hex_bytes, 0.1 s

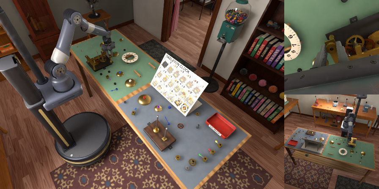R -306 994 1315, 0 100 0, -86 0 -52, 25. Base. Camera 1099, 0 77 64, 100 1 0

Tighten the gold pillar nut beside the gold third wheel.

8018027FA80C80480BADB800800800
